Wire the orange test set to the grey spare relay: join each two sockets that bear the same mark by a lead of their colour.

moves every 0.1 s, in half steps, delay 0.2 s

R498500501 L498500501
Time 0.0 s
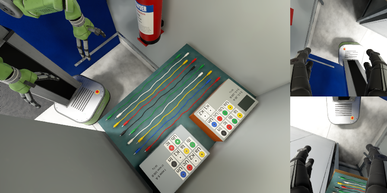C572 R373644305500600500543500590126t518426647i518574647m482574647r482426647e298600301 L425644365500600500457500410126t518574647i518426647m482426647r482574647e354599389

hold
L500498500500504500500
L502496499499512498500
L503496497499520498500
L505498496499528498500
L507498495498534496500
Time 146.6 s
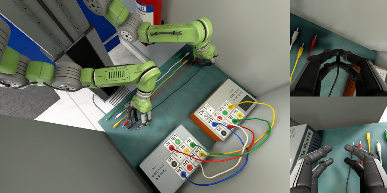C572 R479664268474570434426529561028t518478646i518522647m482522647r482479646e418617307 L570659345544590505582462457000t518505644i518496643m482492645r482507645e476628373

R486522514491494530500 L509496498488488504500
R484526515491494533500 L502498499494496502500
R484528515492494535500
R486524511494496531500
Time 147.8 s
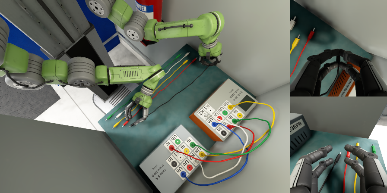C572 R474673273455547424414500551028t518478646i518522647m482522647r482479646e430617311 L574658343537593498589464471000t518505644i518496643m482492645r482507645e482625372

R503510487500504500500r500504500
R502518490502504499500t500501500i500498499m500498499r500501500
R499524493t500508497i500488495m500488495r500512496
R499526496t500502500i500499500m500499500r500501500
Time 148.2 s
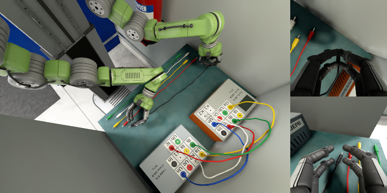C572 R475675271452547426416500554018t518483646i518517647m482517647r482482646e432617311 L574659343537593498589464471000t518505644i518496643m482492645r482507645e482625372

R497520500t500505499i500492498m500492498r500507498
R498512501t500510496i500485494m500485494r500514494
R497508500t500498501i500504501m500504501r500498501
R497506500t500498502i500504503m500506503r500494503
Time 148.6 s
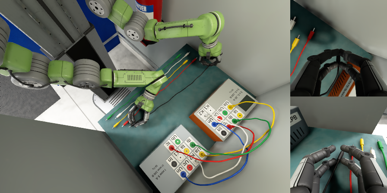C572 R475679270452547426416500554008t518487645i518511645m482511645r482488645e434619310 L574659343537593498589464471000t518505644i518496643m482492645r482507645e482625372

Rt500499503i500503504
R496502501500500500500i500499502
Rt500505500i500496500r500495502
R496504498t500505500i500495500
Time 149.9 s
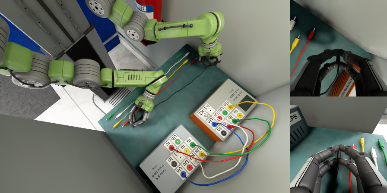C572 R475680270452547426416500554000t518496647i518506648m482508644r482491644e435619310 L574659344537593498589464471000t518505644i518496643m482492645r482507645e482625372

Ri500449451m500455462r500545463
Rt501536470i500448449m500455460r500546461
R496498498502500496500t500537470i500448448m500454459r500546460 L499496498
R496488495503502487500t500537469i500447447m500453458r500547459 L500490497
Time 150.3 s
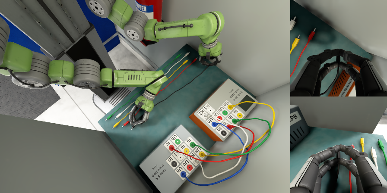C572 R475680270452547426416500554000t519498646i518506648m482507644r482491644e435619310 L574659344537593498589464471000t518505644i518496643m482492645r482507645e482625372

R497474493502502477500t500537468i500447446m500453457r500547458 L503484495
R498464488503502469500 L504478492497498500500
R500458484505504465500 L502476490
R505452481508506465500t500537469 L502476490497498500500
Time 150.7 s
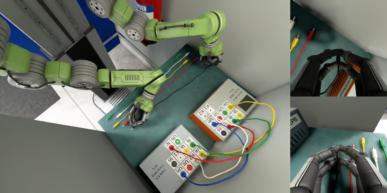C572 R475677270456552427417507555000t519498646i518506648m482507645r482491645e430619309 L574657343537593498589464471000t518505644i518496643m482492645r482507645e483625371

R508450475508506465500 L504476486496496501500
R512448470509506467500 L505474483494496502500
R515448467511508466500 L503474482494496502500
R516446466512510467500 L500476482494496502500
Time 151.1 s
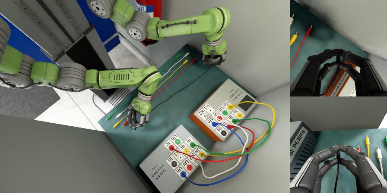C572 R477668266469566432423525559000t518498645i518506648m482507645r482491645e420618307 L576652341537593497589463474000t518505644i518496643m482492645r482507645e486623370

R518446465512512467500 L501474479494496502500
R519450466513514469500 L499476480494494502500
R518452468513516469500 L498476478493494501500
R519454469512516470500 L498478478493494501500
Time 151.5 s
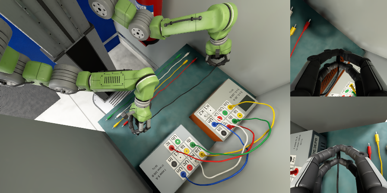C572 R481657259482578440435537566000t518498645i518506648m482507645r482491645e416616304 L577647336535593494591464479000t518505644i518496643m482492645r482507645e489619368

R519456472513518471500 L498476478493494503500
R520460476514520473500 L499476480493494503500
R518464481514520473500 L499480480493494503500
R517468483511522473500 L498480481494494502500
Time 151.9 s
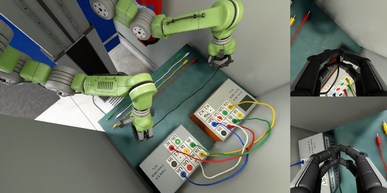C572 R486648252494586450453542577000t518498645i518506648m482507645r482491645e417612301 L577643332534593491592464485000t518505644i518496643m482492645r482507645e491617367

R514472486511524473500 L496480480491492502500
R512474490513524474500 L495482478490490503500
R512478493511524476500 L494482479488486504500
R512478493511524476500 L492484478487484506500
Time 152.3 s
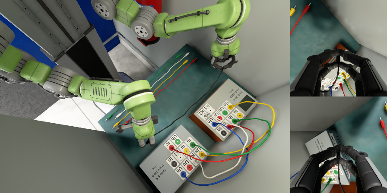C572 R491641249504591458475541588000t518498645i518506648m482507645r482491645e419609298 L577639327533594487594466491000t518505644i518496643m482492645r482507645e493614365

R511480494511526476500 L494484477485484507500
R511482494510526477500 L493484475484482505500
R512482496510526477500 L490484475484480505500
R509482495507528477500 L490486475484480505500
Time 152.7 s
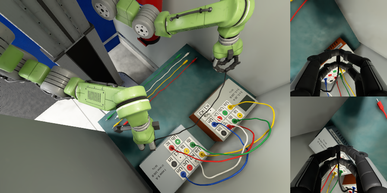C572 R494637247513593465499536593000t518498645i518506648m482507645r482491645e419607297 L576636322531593482595470505000t518505644i518496643m482492645r482507645e494611364

R510484497507528477500 L491486474481480505500
R510484497507528477500 L489486473481478505500
R512484496508528478500 L489486473481478505500
R513484497507528477500 L489486473483478504500
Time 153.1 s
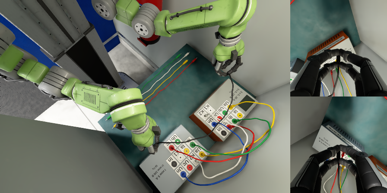C572 R497634246522592467523528593000t518498645i518506648m482507645r482491645e418606296 L574633316530592475594475523000t518505644i518496643m482492645r482507645e494610363

R513486497505528478500 L489488470483478504500
R513486497505528478500 L486486467481476505500
R515486496505530478500 L484486464481476505500
R517486496504530479500 L481486461480476504500
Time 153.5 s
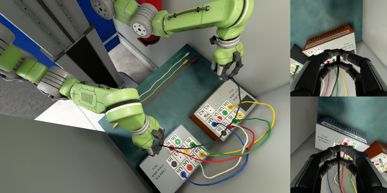C572 R501630245530589466546518587000t518498645i518506648m482507645r482491645e418606296 L572630310532589468590483541000t518505644i518496643m482492645r482507645e492610363

R527484496502528480500 L475488451480476504500
R543484499502524480500 L466488435481478502500
R558486512502520483500 L455488426486482501500
R570490536501514489500 L447492425488488502500
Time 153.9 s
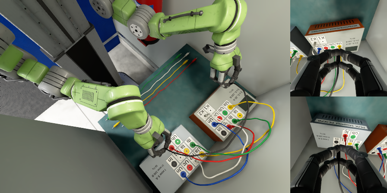C572 R505627244535585461566507575000t518498645i518506648m482507645r482491645e419606296 L569627301535585462581493558000t518505644i518496643m482492645r482507645e490610362

R567492551499508493500 L448494439493492501500
R550496549 L459496462
R529496536 L472496481497500500500
R511496517 L485496494
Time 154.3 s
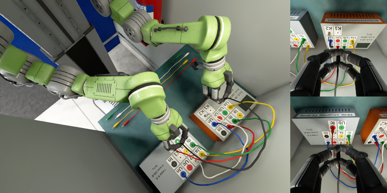C572 R520625250538582458575500567000t518498645i518506648m482507645r482491645e428604297 L559626285539582459574499567000t518505644i518496643m482492645r482507645e485611358

hold
hold
hold
hold
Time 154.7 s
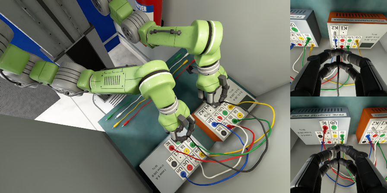C572 R524625254538582457575500567000t518498645i518506648m482507645r482491645e430603298 L555625283539582458574500567000t518505644i518496643m482492645r482507645e484611357

hold
hold
R490498478500498500500 L512498480
R481500451501494502500 L529500456501500502500
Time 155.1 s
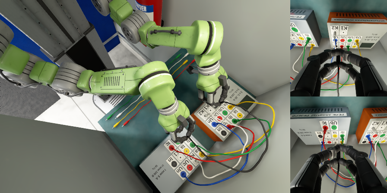C572 R524625254538582457574500567000t518498645i518506648m482507645r482491645e430603298 L556625283539582458574500567000t518505644i518496643m482492645r482507645e484611357

R475502425505490503500 L543502432
R471506410507486505500 L551506420503500500500
R468520407505482506500 L553518419503500500500
R469532417505480506500 L546530427501500502500
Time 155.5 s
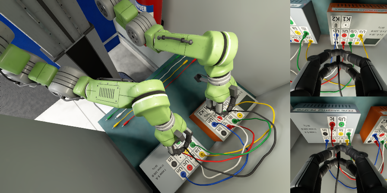C572 R520625243539584461571500571000t518498645i518506648m482507645r482491645e430603294 L563626272538583459574500567000t518505644i518496643m482492645r482507645e490607351

R477536446504486505500 L531536452
R487536474 L515534477500500500500
R493522495 L505520496
R496506501 L498506501
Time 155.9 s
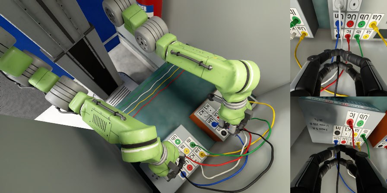C572 R515633227539587469562500578000t518498645i518506648m482507645r482491645e428603286 L572633259536584460574500567000t518505644i518496643m482492645r482507645e498602339

hold
hold
hold
hold
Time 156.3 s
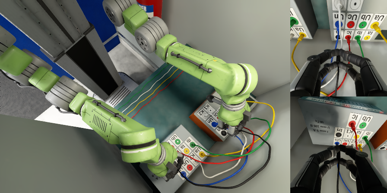C572 R515635227539586469562500578000t518498645i518506648m482507645r482491645e428605286 L572635259536584460574500567000t518505644i518496643m482492645r482507645e499602339

hold
hold
hold
hold
hold
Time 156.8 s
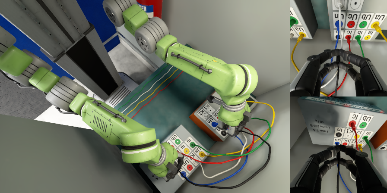C572 R515635227539586469562500578000t518498645i518506648m482507645r482491645e428605286 L572635258537584460574500567000t518505644i518496643m482492645r482507645e499602339

hold
hold
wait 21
R500518503500498500500 L498518501499500498500
R503538503 L497540503
